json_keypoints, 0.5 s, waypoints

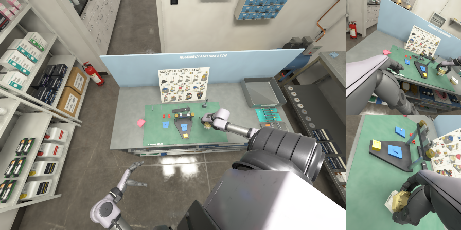R 197 -465 79, -31 -14 -94, 93 16 -33, 52, tips 16 13 125, 23 78 125, 5 81 126, -12 43 56, -28 40 51. L 298 94 244, -50 -67 -55, -86 47 21, 96, tips 15 12 123, 26 -105 124, 5 -106 125, -16 -106 122, -40 -102 103. Base. Head -48 66. Camera 200 -44 962, 27 -30 -91, -74 -67 0
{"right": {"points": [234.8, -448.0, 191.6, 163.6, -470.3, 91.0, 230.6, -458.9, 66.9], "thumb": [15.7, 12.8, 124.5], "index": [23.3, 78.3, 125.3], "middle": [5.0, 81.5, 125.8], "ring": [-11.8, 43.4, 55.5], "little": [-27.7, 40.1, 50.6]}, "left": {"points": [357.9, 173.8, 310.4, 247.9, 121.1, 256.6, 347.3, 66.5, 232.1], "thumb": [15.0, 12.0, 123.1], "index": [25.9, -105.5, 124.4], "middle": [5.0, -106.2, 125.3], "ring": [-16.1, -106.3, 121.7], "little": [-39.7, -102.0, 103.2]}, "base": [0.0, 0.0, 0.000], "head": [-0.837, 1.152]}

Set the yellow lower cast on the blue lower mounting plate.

{"right": {"points": [239.2, -369.3, 209.8, 227.9, -400.7, 91.1, 268.1, -360.2, 90.2], "thumb": [16.7, 35.8, 120.5], "index": [22.3, 70.0, 124.1], "middle": [5.0, 67.5, 122.9], "ring": [-11.6, 42.7, 55.7], "little": [-27.3, 39.4, 51.2]}, "left": {"points": [358.1, 173.3, 310.2, 248.2, 120.5, 256.4, 347.6, 65.9, 232.0], "index": [25.9, -105.4, 124.4]}}
